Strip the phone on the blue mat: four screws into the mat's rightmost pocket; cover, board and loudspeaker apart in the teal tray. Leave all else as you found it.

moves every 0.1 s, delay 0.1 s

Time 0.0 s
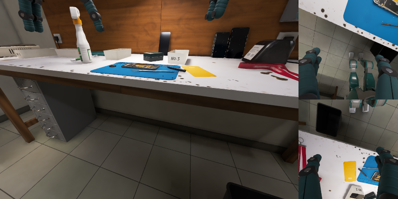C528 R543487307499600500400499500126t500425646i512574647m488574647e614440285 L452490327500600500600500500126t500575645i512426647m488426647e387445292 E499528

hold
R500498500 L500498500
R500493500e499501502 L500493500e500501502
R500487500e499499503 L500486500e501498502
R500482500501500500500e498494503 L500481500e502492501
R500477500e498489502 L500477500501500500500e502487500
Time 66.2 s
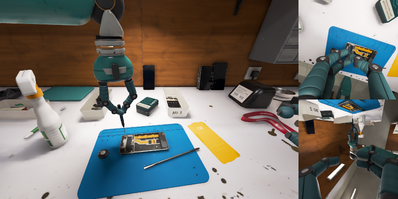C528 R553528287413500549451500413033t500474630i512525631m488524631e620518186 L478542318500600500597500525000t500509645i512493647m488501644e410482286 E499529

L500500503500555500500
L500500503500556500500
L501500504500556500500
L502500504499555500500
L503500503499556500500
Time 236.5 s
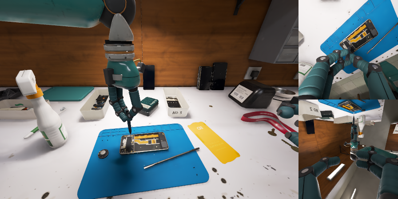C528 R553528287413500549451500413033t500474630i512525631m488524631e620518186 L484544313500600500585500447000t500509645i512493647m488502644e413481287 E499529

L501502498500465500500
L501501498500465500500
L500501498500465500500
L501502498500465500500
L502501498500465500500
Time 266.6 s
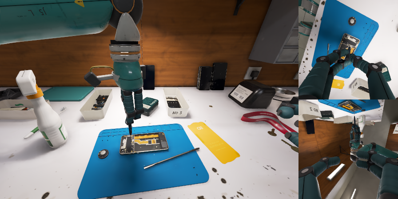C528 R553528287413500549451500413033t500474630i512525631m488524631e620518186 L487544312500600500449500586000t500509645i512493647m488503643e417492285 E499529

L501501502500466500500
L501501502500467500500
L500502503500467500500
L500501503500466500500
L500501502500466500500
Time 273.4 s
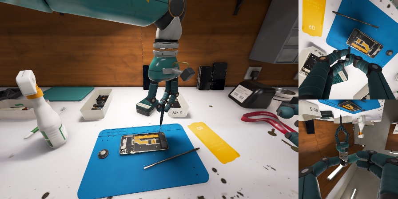C528 R553528287413500549451500413033t500474630i512525631m488524631e620518186 L509544323501600500417500445000t500509645i512493647m488503643e441477292 E499529

L500502500
L500502500
L500500500
hold
hold
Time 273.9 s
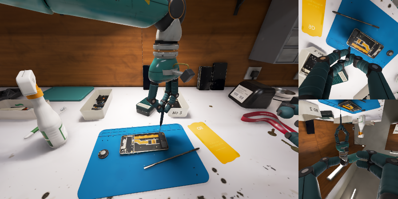C528 R553528287413500549451500413033t500474630i512525631m488524631e620518186 L509545323501600500417500445000t500509645i512493647m488503643e441477292 E499529

hold
hold
hold
hold
hold
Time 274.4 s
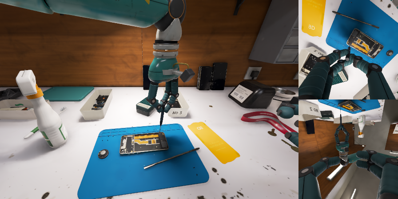C528 R553528287413500549451500413033t500474630i512525631m488524631e620518186 L509545323501600500417500445000t500509645i512493647m488503643e441477292 E499529

hold
hold
hold
hold
hold
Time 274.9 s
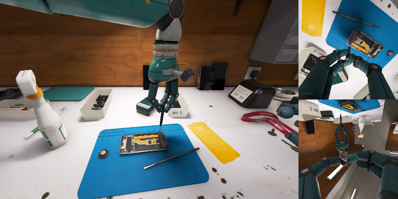C528 R553528287413500549451500413033t500474630i512525631m488524631e620518186 L509545323501600500417500445000t500509645i512493647m488503643e441477292 E499529

hold
L500499500
L500498500
L500499500
L500501500
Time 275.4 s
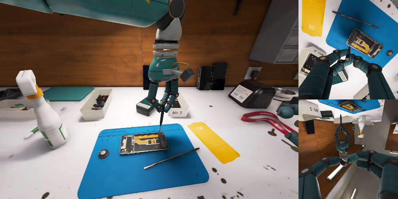C528 R553528287413500549451500413033t500474630i512525631m488524631e620518186 L509544323501600500417500445000t500509645i512493647m488503643e441477292 E499529

L500503500
hold
L500502500
L500503500
L500500500
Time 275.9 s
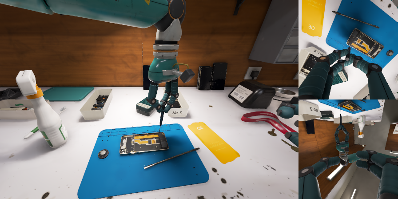C528 R553528287413500549451500413033t500474630i512525631m488524631e620518186 L509545323501600500417501445000t500509645i512493647m488503643e441477292 E499529

hold
hold
hold
hold
hold
L500496500
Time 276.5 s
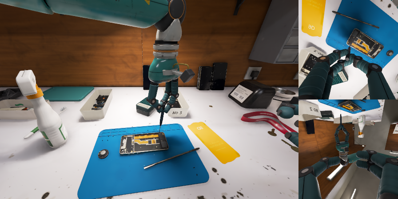C528 R553528287413500549451500413033t500474630i512525631m488524631e620518186 L509545323501600500417500445000t500509645i512493647m488503643e441477292 E499529

L500493499
hold
L500498500
hold
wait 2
L501502500
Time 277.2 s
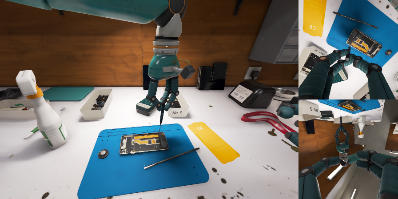C528 R553528287413500549451500413033t500474630i512525631m488524631e620518186 L509543323501600500417500445000t500509645i512493647m488503643e441476292 E499529

L501504501
L500504501
L500503500
hold
L500502500
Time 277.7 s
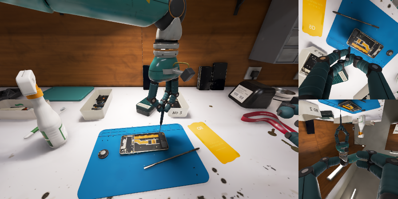C528 R553528287413500549451500413033t500474630i512525631m488524631e620518186 L509544323501600500417500445000t500509645i512493647m488503643e441477292 E499529

L500502500
L500503500
L500500500
hold
hold
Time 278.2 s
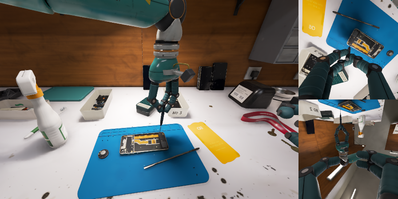C528 R553528287413500549451500413033t500474630i512525631m488524631e620518186 L509545323501600500417500445000t500509645i512493647m488503643e441477292 E499529

hold
hold
hold
hold
hold
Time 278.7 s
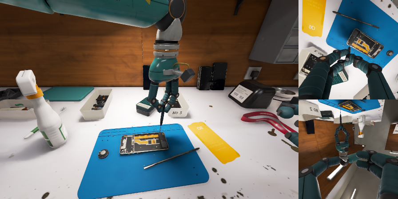C528 R553528287413500549451500413033t500474630i512525631m488524631e620518186 L509545323501600500417500445000t500509645i512493647m488503643e441477292 E499529

hold
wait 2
L500499500
hold
hold
L500501500
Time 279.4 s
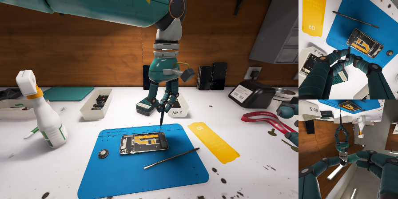C528 R553528287413500549451500413033t500474630i512525631m488524631e620518186 L509544323501600500417500445000t500509645i512493647m488503643e441477292 E499529

L500502500
L500503499
hold
L500500500
hold
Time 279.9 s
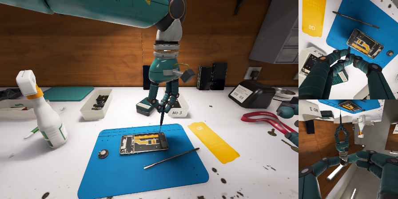C528 R553528287413500549451500413033t500474630i512525631m488524631e620518186 L509545323501600500417501445000t500509645i512493647m488503643e441477292 E499529

hold
hold
hold
hold
L499497500
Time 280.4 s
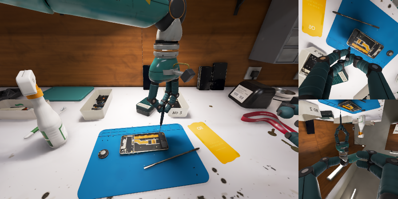C528 R553528287413500549451500413033t500474630i512525631m488524631e620518186 L509545323501600500417500445000t500509645i512493647m488503643e441477292 E499529

L499494500
L500494500
hold
hold
hold
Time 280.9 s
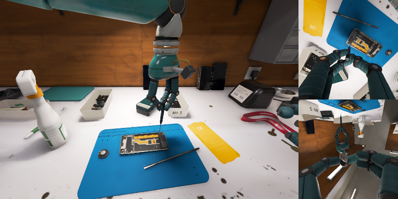C528 R553528287413500549451500413033t500474630i512525631m488524631e620518186 L509543323501600500417500445000t500509645i512493647m488503643e441476292 E499529

L500501500
L500503500
L500504500
L501503500
L500503500
L500503500
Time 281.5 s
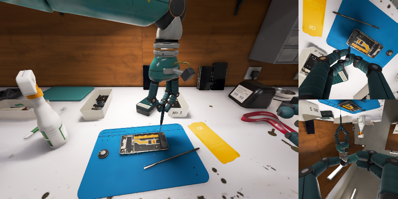C528 R553528287413500549451500413033t500474630i512525631m488524631e620518186 L510544323501600500417500445000t500509645i512493647m488503643e441476292 E499529

hold
L500502500
L500503500
L500500500
hold
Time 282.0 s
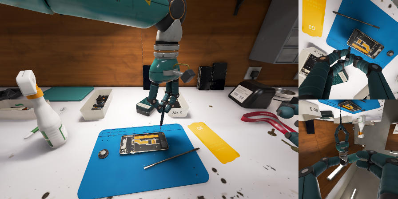C528 R553528287413500549451500413033t500474630i512525631m488524631e620518186 L510545323501600500417501445000t500509645i512493647m488503643e441477292 E499529

hold
hold
hold
hold
hold
L499501500
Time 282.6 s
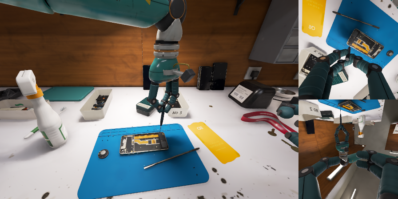C528 R553528287413500549451500413033t500474630i512525631m488524631e620518186 L509545323501600500417500445000t500509645i512493647m488503643e441477292 E499529

L499502500500499500500
L499502500500489500500
L499502500500477500500
L499502501500470501500
L499502501500469501500
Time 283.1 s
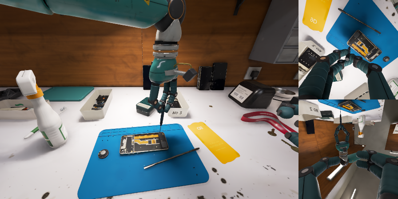C528 R553528287413500549451500413033t500474630i512525631m488524631e620518186 L509545324501600500431500428000t500509645i512493647m488503643e441477292 E499529

L498502500500469500500
L497503500500468499500
L497502500500468500500
L498502500499469500500
L498503500499469500500
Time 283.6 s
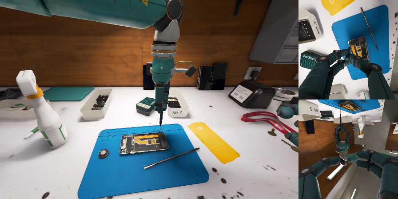C528 R553528287413500549451500413033t500474630i512525631m488524631e620518186 L508545324500600500482500402000t500509645i512493647m488503643e440478292 E499529

L498503498500468500500
L498502498500468500500
L498502498500469500500
L497503498500469500500
L498502499499469500500
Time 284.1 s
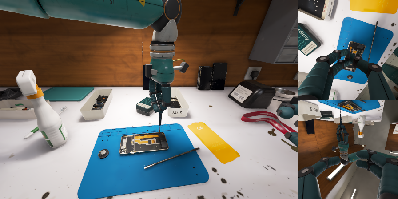C528 R553528287413500549451500413033t500474630i512525631m488524631e620518186 L507545323501600500539500408000t500509645i512493647m488503643e439479292 E499529

L498502499499468500500
L499503497500468500500
L498502497500469500500
L499502497499470500500
L500503498499479500500
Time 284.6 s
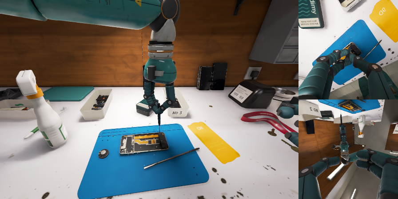C528 R553528287413500549451500413033t500474630i512525631m488524631e620518186 L506545322501600500583499444000t500509645i512493647m488503643e437480292 E499529

L501502499500491501500
L501502499
hold
hold
L500502500499499500500
